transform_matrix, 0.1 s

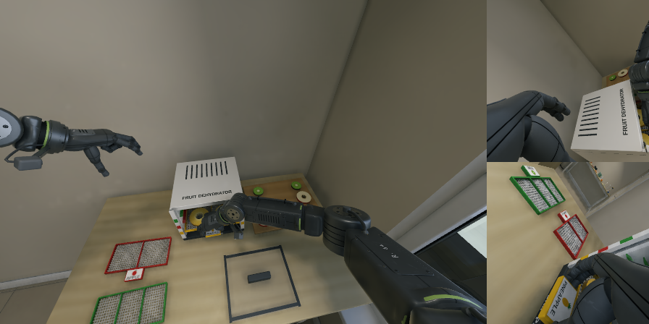R 464 106 73, 21 4 -98, -13 99 1, 52, tips 12 6 105, 20 71 105, 5 71 105, -9 36 47, -18 35 42. L 482 298 422, 14 -15 -98, -68 70 -21, 77, tips 13 6 104, 20 -84 105, 5 -84 105, -8 -33 55, -18 -33 50. Base. Camera 138 -1 718, 74 -3 -67, -4 -100 0
right matrix: -0.969 -0.132 0.210 0.464 -0.127 0.991 0.037 0.106 -0.213 0.009 -0.977 0.073; gripper: 0.052; thumb: 0.012 0.006 0.105; index: 0.020 0.071 0.105; middle: 0.005 0.071 0.105; ring: -0.009 0.036 0.047; little: -0.018 0.035 0.042
left matrix: -0.721 -0.678 0.144 0.482 -0.693 0.704 -0.154 0.298 0.004 -0.211 -0.978 0.422; gripper: 0.077; thumb: 0.013 0.006 0.104; index: 0.020 -0.084 0.105; middle: 0.005 -0.084 0.105; ring: -0.008 -0.033 0.055; little: -0.018 -0.033 0.050
base: 0.000 0.000 0.000

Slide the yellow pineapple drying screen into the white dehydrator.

right matrix: -0.950 -0.141 0.277 0.468 -0.134 0.990 0.043 0.107 -0.281 0.004 -0.960 0.075; gripper: 0.038; thumb: 0.011 0.025 0.103; index: 0.019 0.063 0.105; middle: 0.005 0.061 0.103; little: -0.018 0.034 0.043
left matrix: -0.721 -0.678 0.143 0.482 -0.693 0.704 -0.155 0.298 0.004 -0.211 -0.977 0.422; ring: -0.008 -0.034 0.055
